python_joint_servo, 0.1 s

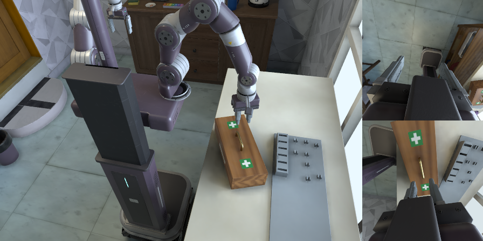R joints 96 3 36 115 0 26 -118, 31 -476 241, 0 -1 -100, 38 -93 0, 34. L joints 7 34 -6 97 0 55 -7, 492 244 337, 0 0 -100, 0 -100 0, 94. Torso joints 810. Base. Camera -760 -489 1045, 66 23 -72, 26 -96 -7
right.servo_j([1.674, 0.060, 0.623, 2.003, 0.004, 0.450, -2.066])
right.gripper.move(0.034)
left.servo_j([0.129, 0.591, -0.098, 1.692, 0.000, 0.958, -0.129])
left.gripper.move(0.094)
torso.move(0.810)
base.move(0.000, 0.000, 0.000)

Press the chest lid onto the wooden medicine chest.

finish()
